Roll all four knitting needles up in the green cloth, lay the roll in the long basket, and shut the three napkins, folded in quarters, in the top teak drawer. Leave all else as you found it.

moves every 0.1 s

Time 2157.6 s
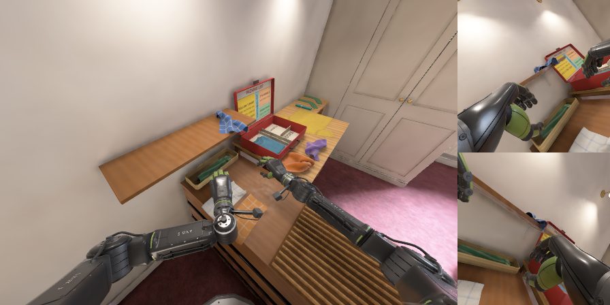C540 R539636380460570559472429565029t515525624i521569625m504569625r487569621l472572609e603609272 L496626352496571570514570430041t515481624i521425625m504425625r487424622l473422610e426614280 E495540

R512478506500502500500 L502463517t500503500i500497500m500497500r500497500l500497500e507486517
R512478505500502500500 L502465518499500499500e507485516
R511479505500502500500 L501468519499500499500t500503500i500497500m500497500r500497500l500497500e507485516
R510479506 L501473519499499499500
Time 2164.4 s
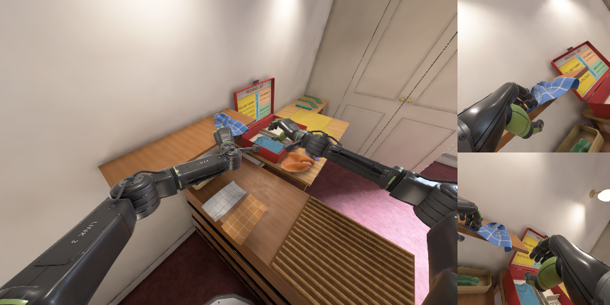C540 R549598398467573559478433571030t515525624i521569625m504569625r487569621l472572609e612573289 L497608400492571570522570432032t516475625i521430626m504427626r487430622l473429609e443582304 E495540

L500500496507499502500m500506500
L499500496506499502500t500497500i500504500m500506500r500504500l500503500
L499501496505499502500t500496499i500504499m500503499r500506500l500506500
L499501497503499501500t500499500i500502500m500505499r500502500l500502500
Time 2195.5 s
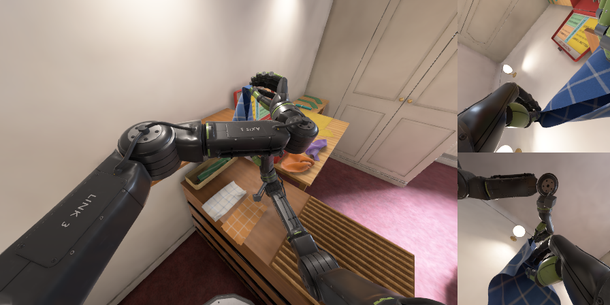C540 R518587366432456559533410472011t515534624i521560625m504560625r488555621l473557609e559627275 L518540371426483565433513427000t515456624i523448626m504451626r487453622l473451609e464546305 E495540

Rl500499500
Rm500499500
Rr500499500l500499500
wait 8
Rt500501500i500499500
hold
R499499498m500499500
R499500498t500501500i500499500r500499500l500499500
hold
Rt500501500m500499500
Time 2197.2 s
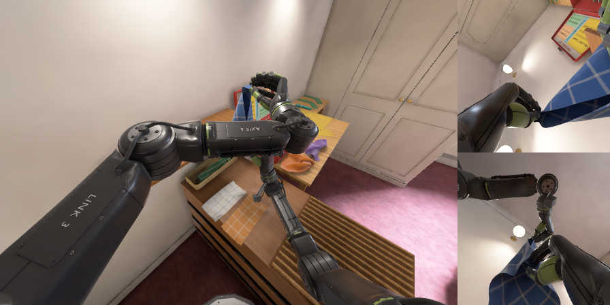C540 R518587366432456559533410472007t516536624i521558625m504558625r488554621l473555609e559627275 L518540371426483565433513427000t515456624i523448626m504451626r487453622l473451609e464546305 E495540

Ri500499500r500499500l500499500
R500499499t500501500
Rm500499500
R499499498t500501500i500499500r500499500l500499500
hold
Rt499501500m500499500
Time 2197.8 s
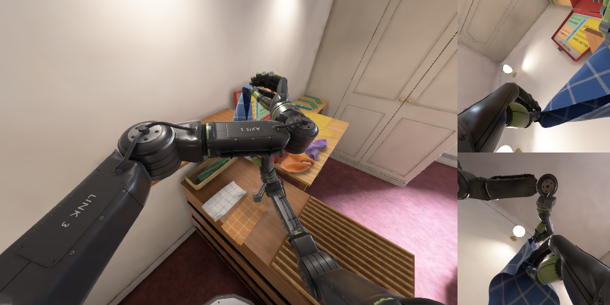C540 R518587366432456559533410472005t516537624i521557625m504557625r488552621l473554609e559627275 L518540371426483565433513427000t515456624i523448626m504451626r487453622l473451609e464546305 E495540

Ri500499500r500499500l500499500
Rt500501500
Rm500499500l500499500
Rt500501500i500499500r500499500
Rl500499500
Rt500501500m500499500
Ri500499500r500499500
Rl500499500
Rt500501500m500499500
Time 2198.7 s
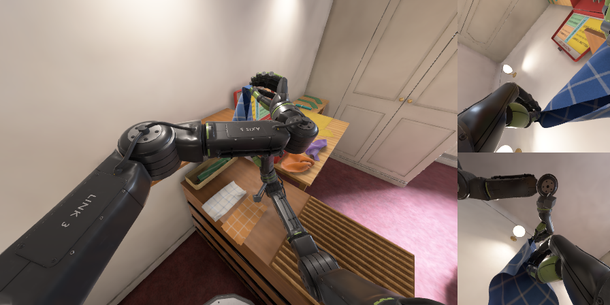C540 R518587366432456559533410472000t515539624i520555625m504554625r488550621l473552609e559627275 L518540371426483565433513427000t515456624i523448626m504451626r487453622l473451609e464546305 E495540

Ri500499500r500499500
hold
Rt500501500i500498500m500499500l500499500
Rr500499500
Rt500502500
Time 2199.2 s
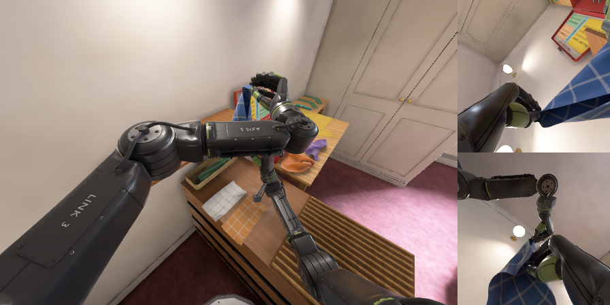C540 R518587366432456559533410472000t515540625i521554626m504553625r488549621l473551609e559627275 L518540371426483565433513427000t515456624i523448626m504451626r487453622l473451609e464546305 E495540

Rr500499500l500499500
Rt500503499i500498499m500498500r500499500
Rr500499500l500499500
hold
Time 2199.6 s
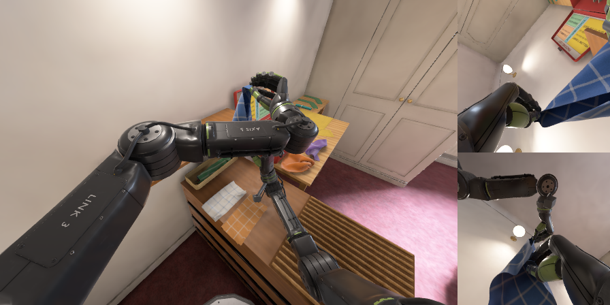C540 R518587366432456559533410472000t515540625i521554625m504553626r488548621l473550609e559627275 L518540371426483565433513427000t515456624i523448626m504451626r487453622l473451609e464546305 E495540

hold
hold
hold
hold
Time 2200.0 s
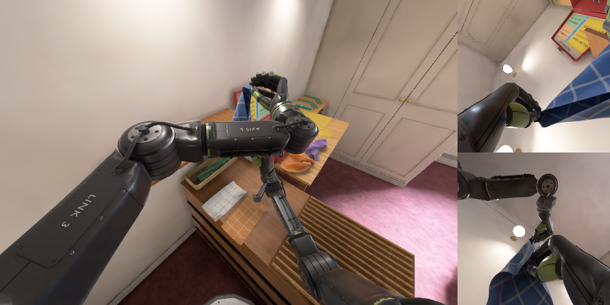C540 R518587366432456559533410472000t516540624i521554625m504552626r488547621l473550609e559627275 L518540371426483565433513427000t515456624i523448626m504451626r487453622l473451609e464546305 E495540

hold
hold
hold
hold
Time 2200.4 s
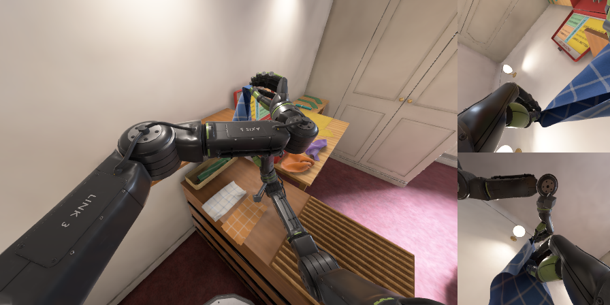C540 R518587366432456559533410472000t516540624i521554625m504552626r488547621l473550609e559627275 L518540371426483565433513427000t515456624i523448626m504451626r487453622l473451609e464546305 E495540

hold
hold
hold
hold
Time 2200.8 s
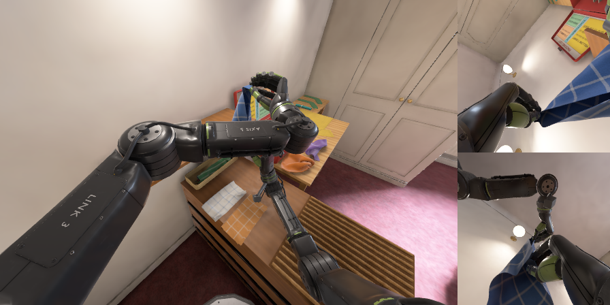C540 R518587366432456559533410472000t516540624i521554625m504552626r488547621l473550609e559627275 L518540371426483565433513427000t515456624i523448626m504451626r487453622l473451609e464546305 E495540

hold
hold
hold
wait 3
Rt500508498i500495499m500498499
